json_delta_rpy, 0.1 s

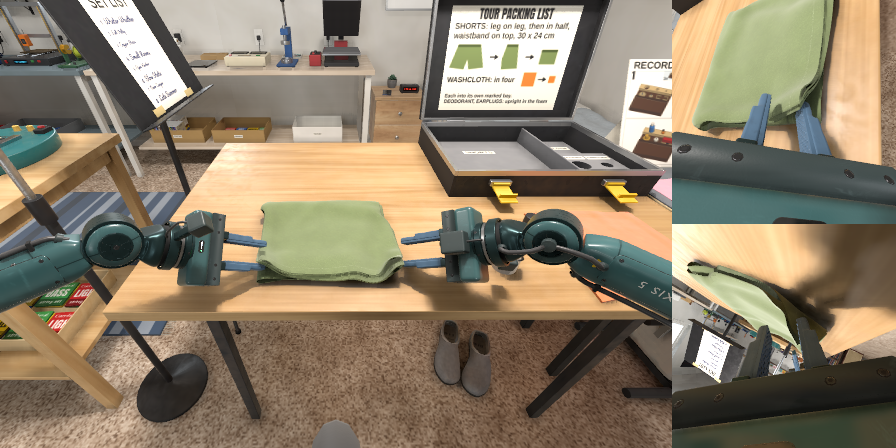R 495 -131 828, 44 71 -55, -79 1 -61, 30. L 491 139 825, 43 -71 -55, -79 0 -61, 30. Base. Head 0 38. Camera 116 0 1188, 79 0 -62, 0 -100 0

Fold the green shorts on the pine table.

{"right": {"position": {"x": -4.4, "y": -7.1, "z": 9.7}}, "left": {"position": {"x": -4.9, "y": 6.5, "z": 5.9}}}
